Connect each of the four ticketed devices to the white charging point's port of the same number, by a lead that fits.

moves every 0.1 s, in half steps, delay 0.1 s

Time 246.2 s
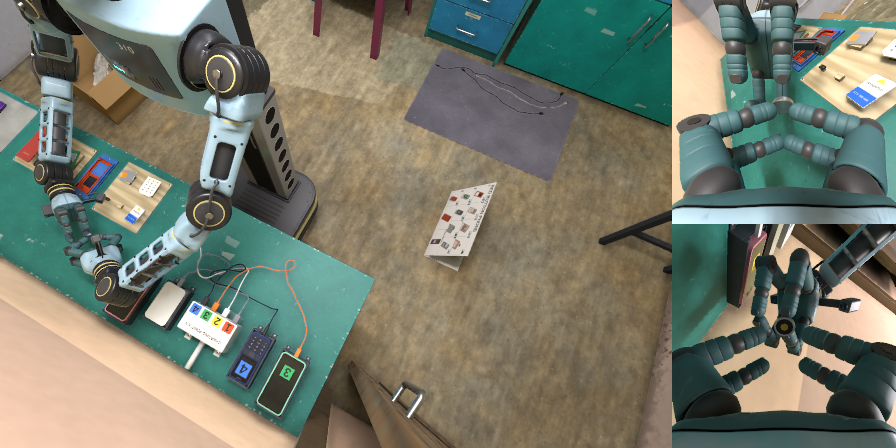C571 R339709315554500416543414527030t519477609i519523609m481523609r481477609e317680433 L340716317434537565573550546010t519512609i519486609m481493608r481507608e435669323

R512500482e514510485
R509498488e513510487
R508498492e514508491
hold
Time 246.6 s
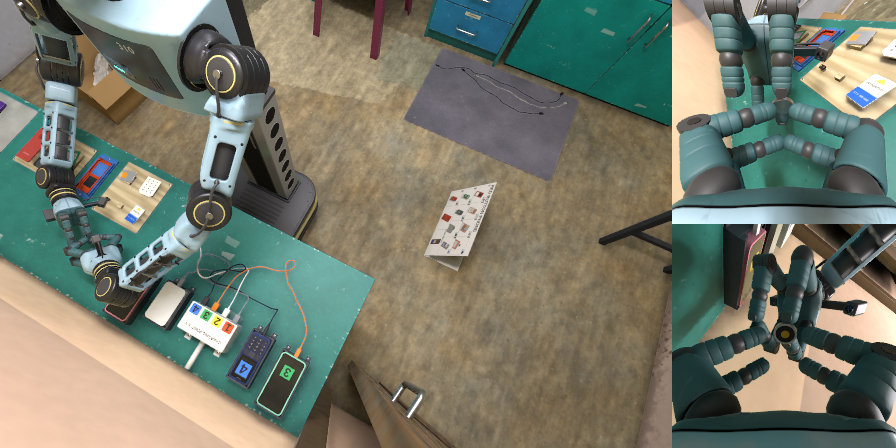C571 R340709312554500416543414527030t519477609i519523609m481523609r481477609e319682430 L340716317434537565573550546010t519512609i519486609m481493608r481507608e435669323

hold
hold
hold
R503498503t500505499i500495500m500495500r500505500
R503498505
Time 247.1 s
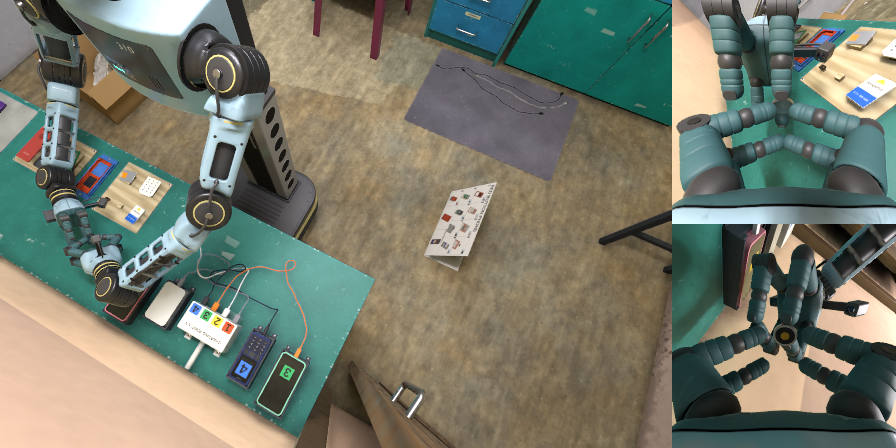C571 R341709312554500416543414527029t519477609i519523609m481523609r481477609e320682430 L340716317434537565573550546010t519512609i519486609m481493608r481507608e435669324

Rt500505499
Rt500505500i500495500m500495500r500505500
Rt500504500i500496500m500495500r500505500
Ri500495500m500495500r500505500
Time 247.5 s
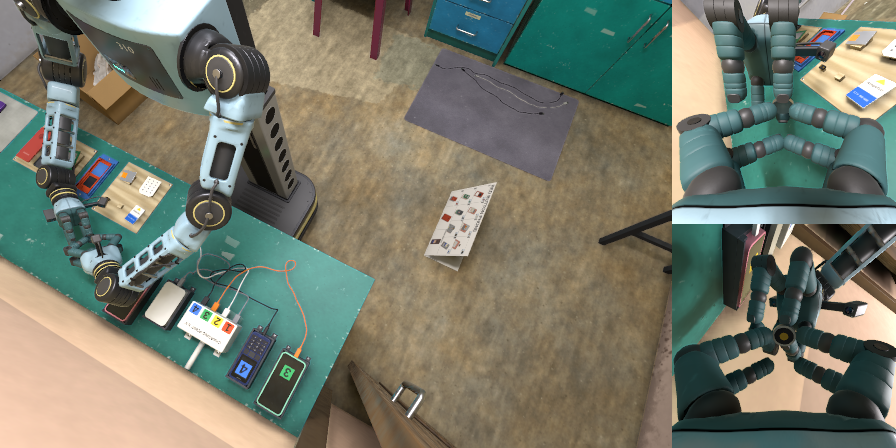C571 R341709313554500416543414527018t519483609i519517609m481517609r481483609e320682430 L340716317434537565573550546010t519512609i519486609m481493608r481507608e435669324

Rt500499500i500501500m500495500r500505500 Lt500499500r500499500
Rm500495500r500505500
Rm500495500r500505500
Rm500495501r500505501
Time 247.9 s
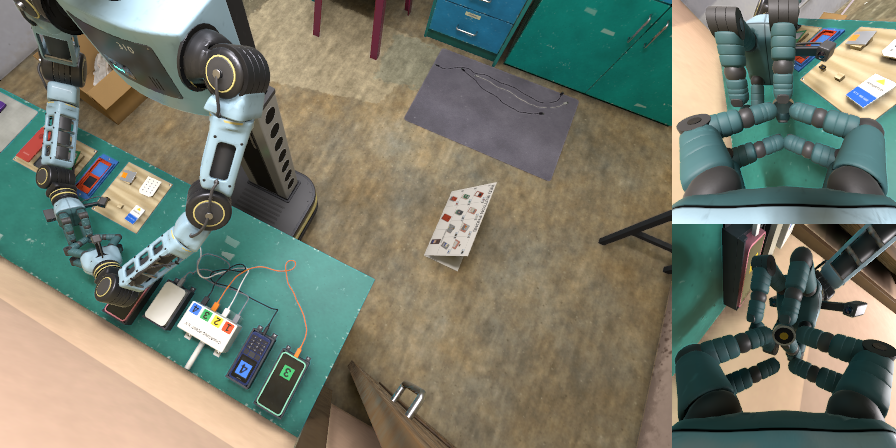C571 R341709313554500416543414527019t519483609i519518609m481511609r481488609e320682430 L340716316434537565573550546010t519512609i519486609m481493608r481507608e435669324

Rm500495500r500505500
Rm500495500r500505500
Rt500501499i500498499m500499499r500501499
Rt500503498i500495497m500498497r500502497
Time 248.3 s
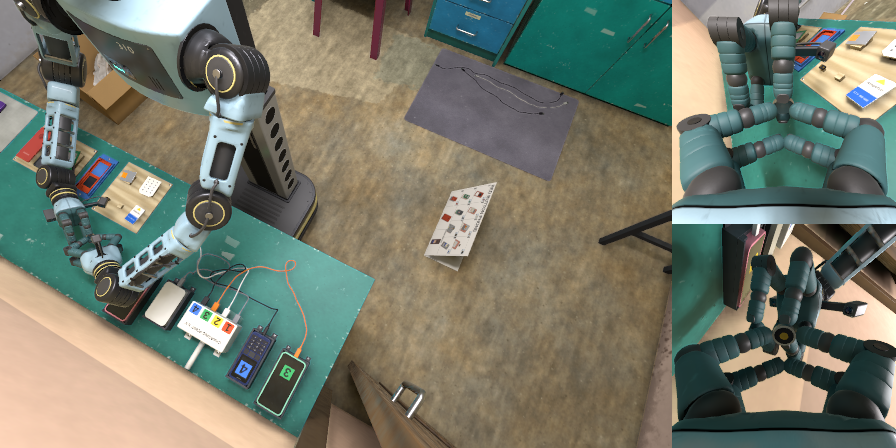C571 R341709313554500416543414527019t519483609i519518609m481507609r481493609e320682430 L340716317434537565573550546010t519512609i519486609m481493608r481507608e435669324

Rt500504498m500497496r500503496
Ri500495498
hold
hold
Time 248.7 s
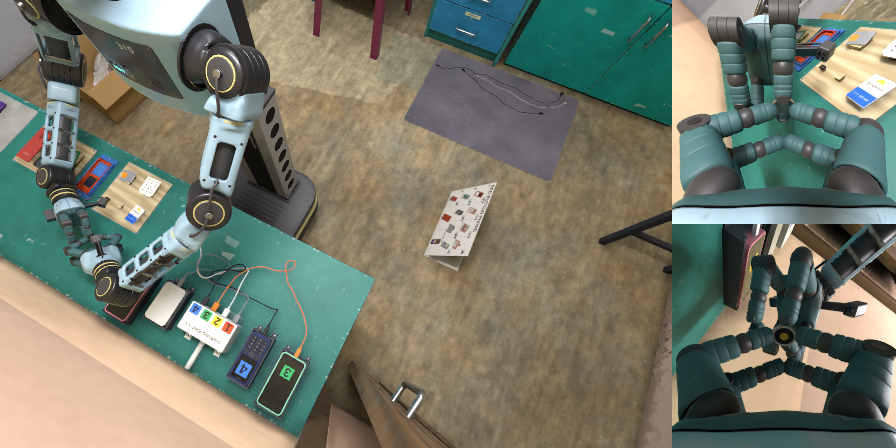C571 R341709313554500416543414527016t519484608i519516608m481506607r481494607e320682430 L340716317434537565573550546010t519512609i519486609m481493608r481507608e435669324

Li500502499m500501499
Lt500501500i500501500m500500501r500500499
Lt500502500i500498500m500498500r500502500
Lt500505500i500495500m500495500r500505500
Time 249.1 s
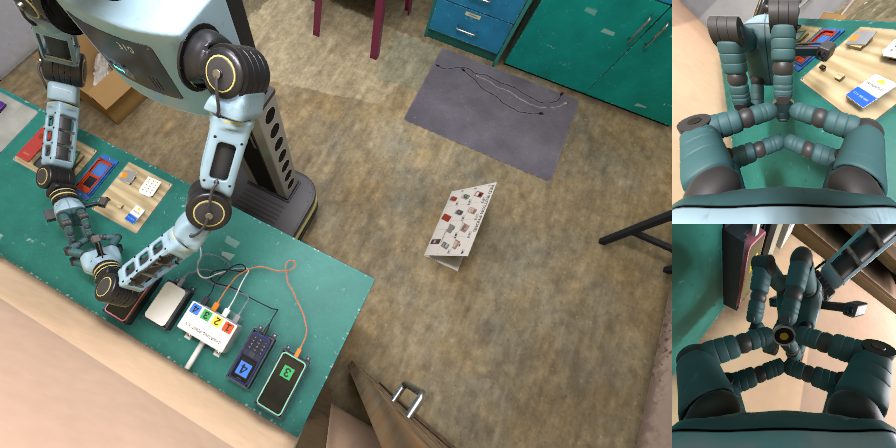C571 R341709313554500416543414527016t519484608i519516609m481506607r481494607e320682430 L340716317434537565573550546010t519513609i519487609m481493609r481507608e435669324

Lt500509500i500489500m500487500r500513500
Li500494500
Lt500504499m500490500r500509500
Lm500495500
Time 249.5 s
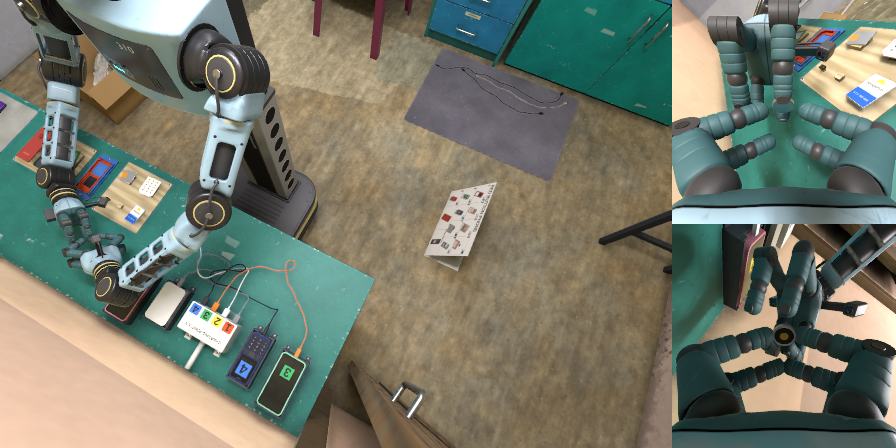C571 R341709313554500416543414527016t519484608i519516609m481506607r481494607e320682430 L340716317434537565573550546026t519521610i519479609m481483609r481518608e435669324

L504498501
L504498499
Re508506500 L508494494
L513490487
R503500505502500500500e512506503 L521486480
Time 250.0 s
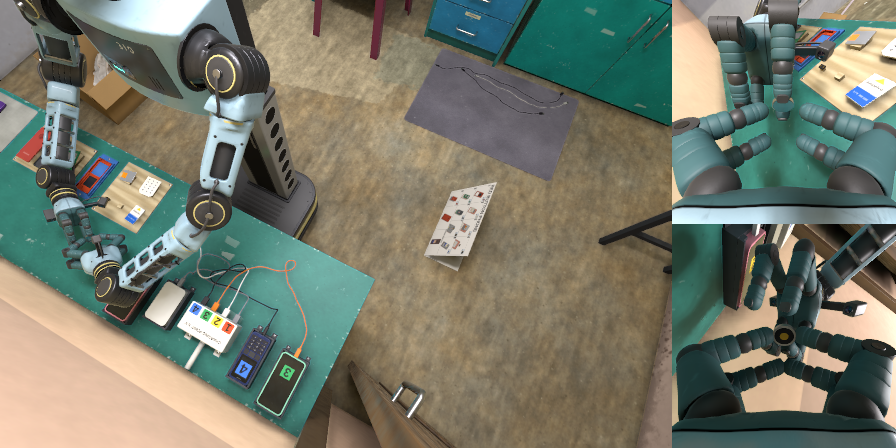C571 R341709313554500416543414527016t519484608i519516609m481506607r481494607e321682430 L341716316433537565573550546026t519521609i519479609m481479609r481520609e435669323

R502502507505500503500e504500507 L528482478502498499500
R503504515516502510500e484488517 L537474476505494495500
R503510523529500517500e448464527 L551462477513490489500
R502514533541500524500 L565450479520484484500
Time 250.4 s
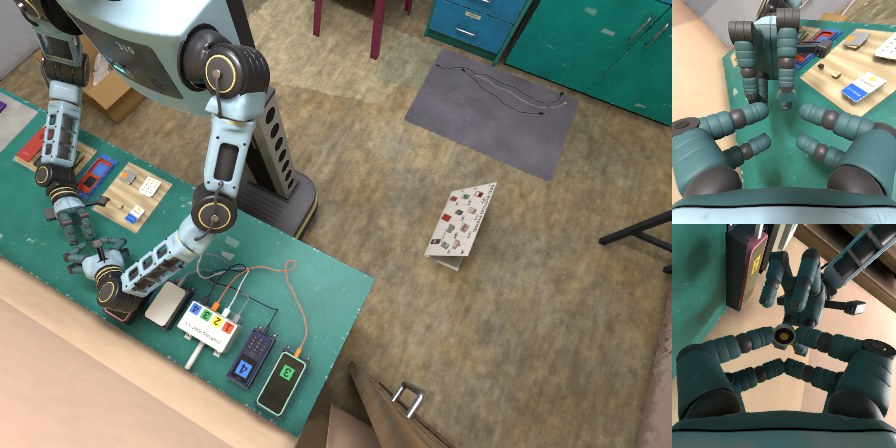C571 R341710313553504416544414524016t519484608i519516609m481506607r481494607e321683432 L344714312433537565573549548026t519521609i519479609m481479609r481520609e439669322

R503518540550498531500 L578440482528478480500
R503518546554500534500 L587436480530474477500
R500518549554500534500 L592442479535474476500
R496518552552500533500 L597450474535474476500
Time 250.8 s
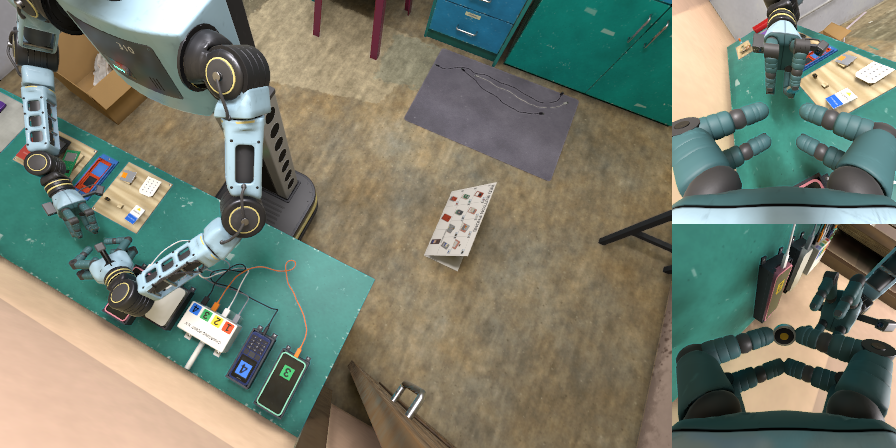C571 R342714319551533421558418503016t519484608i519516609m481506607r481494607e305670434 L355705309430536561571534561026t519521609i519479609m481479609r481520609e455671319

R492518551554500534500 L605462466537474476500
R492520550557502536500 L611470459539472476500
R495522548558504539500 L616476456541472477500e591474506
R495524546558504539500 L618478455541472477500e587470507
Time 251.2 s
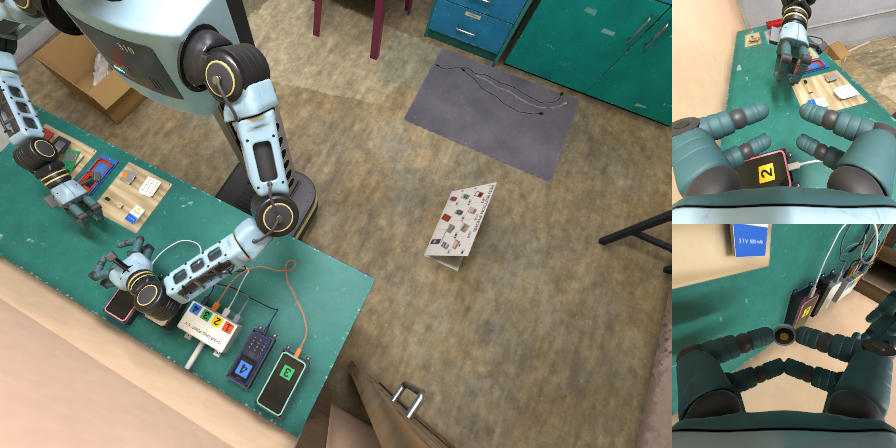C571 R341717328543564436571433481016t519484608i519516609m481506607r481494607e293654430 L371698303425535557563511577026t519521609i519479609m481479609r481520609e472669319

R495526546558502539500 L619480451540472479500e581466507
R497526545561500537500 L617480450542474479500e574466510
R497526547561500537500 L617482450542474479500e567464510
R499524547559500537500 L614482454542476481500e559464510
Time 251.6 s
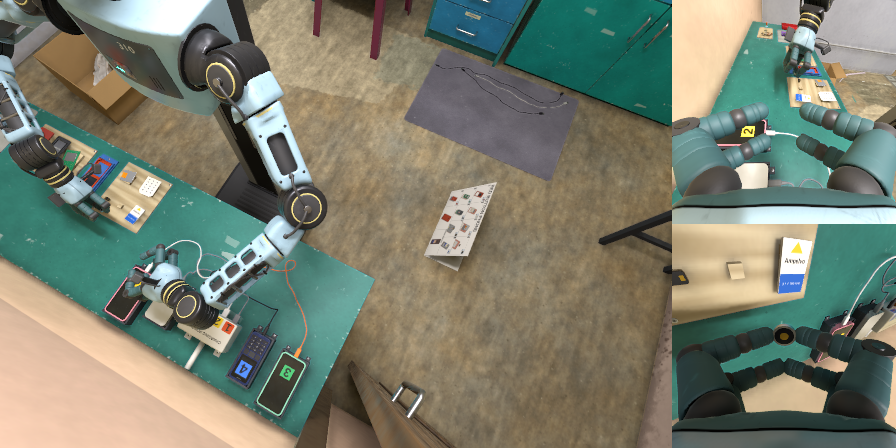C571 R340722336526588460583458462016t519484608i519516609m481506607r481494607e293654424 L391695295421532552550485585026t519521609i519479609m481479609r481520609e487664321

R499524545557500536500 L609484457539476483500
R503526540550500533500 L595484463534480486500
R503528530539500524500i500495497 L568488473525486490500
R501528521525500514500 L543492486516492494500
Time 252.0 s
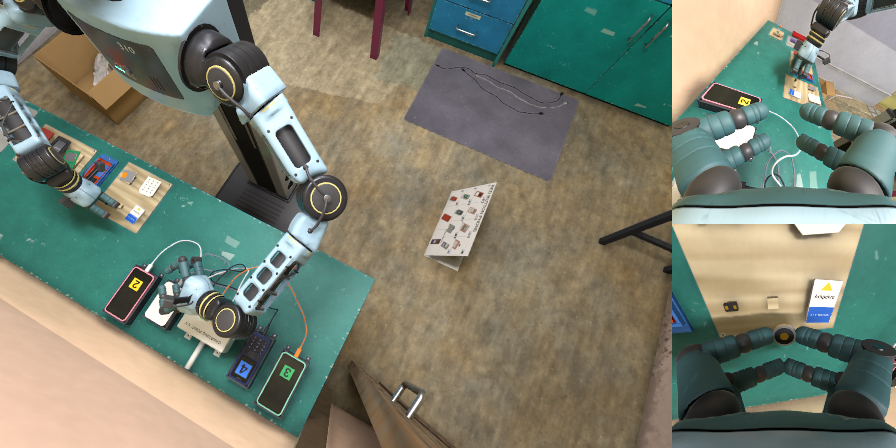C571 R339727343507599488588488454016t519484608i519516609m481506607r481494607e296658414 L408692287417529547535461585026t519521609i519479609m481479609r481520609e497658323

R501522513515500508500 L520496495
R500514508
R501508504
hold
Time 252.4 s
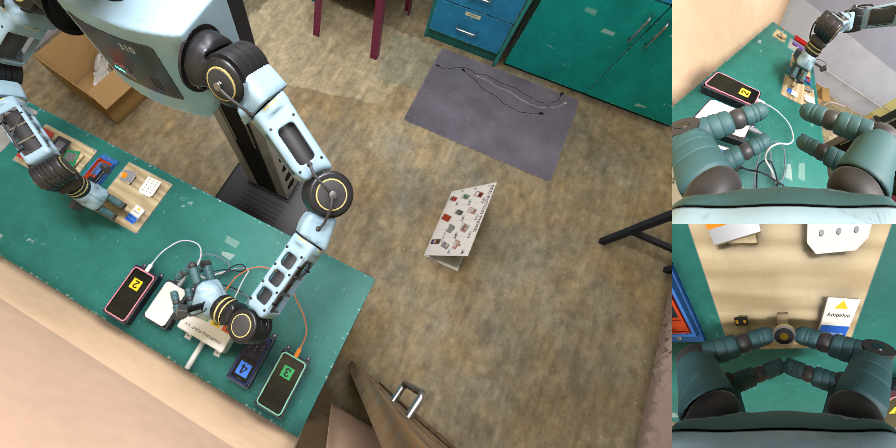C571 R339731346500600500588499453016t519484608i519516609m481506607r481494607e298660409 L414691285416528546531454583026t519521609i519479609m481479609r481520609e498656323

L500498502500500500500
hold
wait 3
R497498503 L497500503
hold
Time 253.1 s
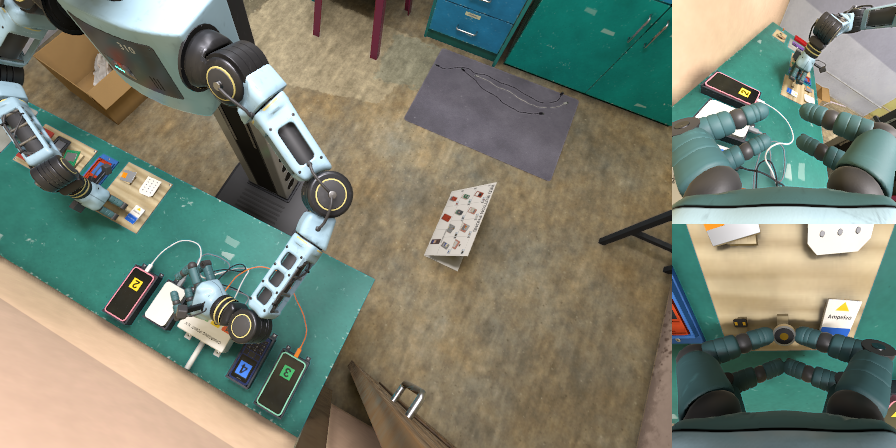C571 R340732346500600500588500453016t519484608i519516609m481506607r481494607e299660409 L414691285416528546531454583026t519521609i519479609m481479609r481520609e498656323

R497500503
L499498504
L499498504
hold
hold
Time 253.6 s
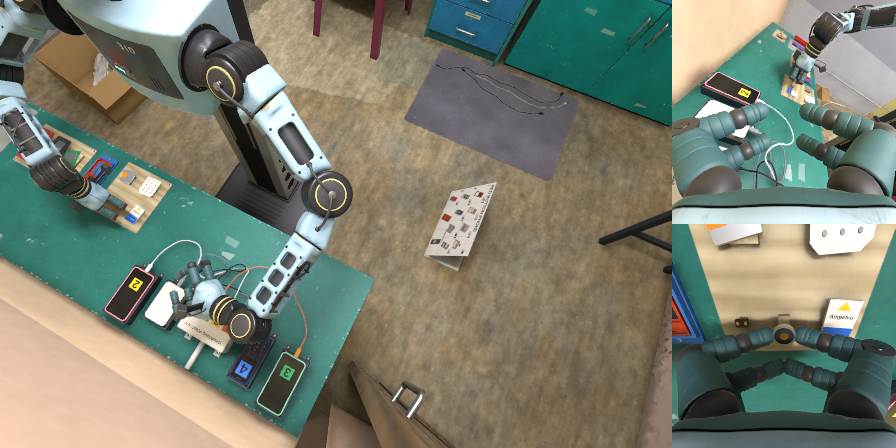C571 R339732346500600500588500453016t519484608i519516609m481506607r481494607e299660409 L413691285416528546531454583026t519521609i519479609m481479609r481520609e498657323

R500504502
R500508500
R500518500
R498526500500498500500
R498528500
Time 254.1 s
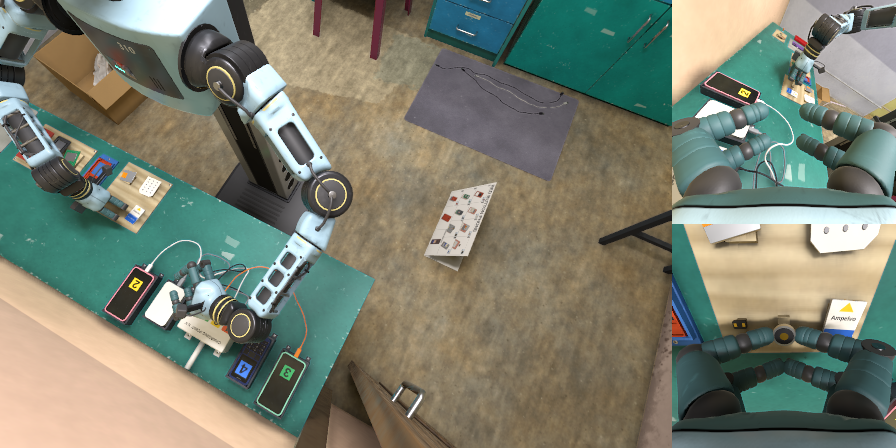C571 R339733346500600500588500453016t519484608i519516609m481506607r481494607e299661409 L413691285416528546531454583026t519521609i519479609m481479609r481520609e498657323

R500526500
R500522502
R501516502
R500512502
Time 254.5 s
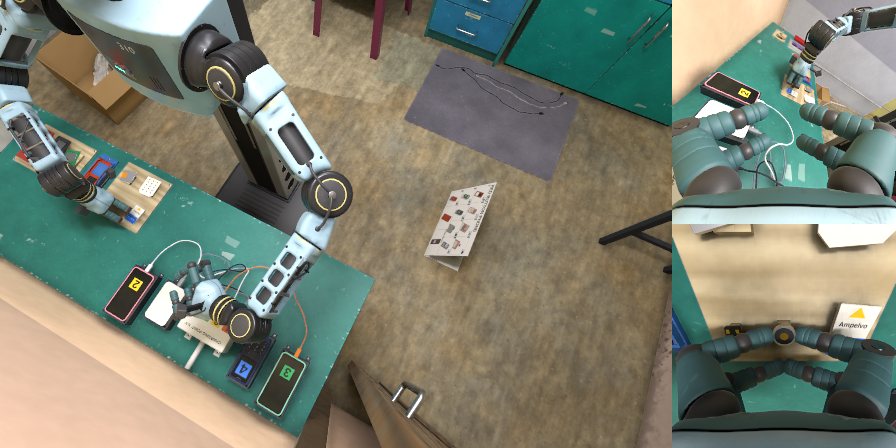C571 R339738346500600500589500454016t519484608i519516609m481506607r481494607e300662408 L413691285416528546531454583026t519521609i519479609m481479609r481520609e498657323

hold
R500504502
hold
hold
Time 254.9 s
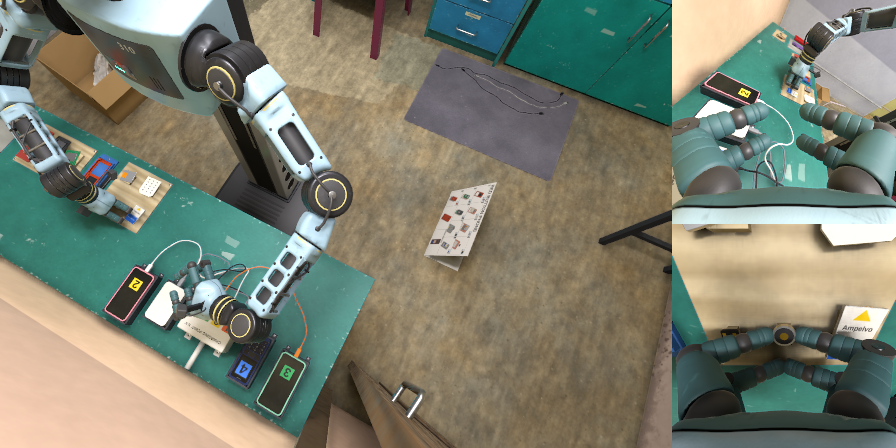C571 R339739345500600500589500454016t519484608i519516609m481506607r481494607e300663408 L413691285416528546531454583026t519521609i519479609m481479609r481520609e498657323

hold
Rt500502500i500496498m500498499r500502499
Rt500501500i500499499m500499500r500501500
Rt500499500i500501500m500501500r500499500
Rt500497499i500503500m500503500r500497500
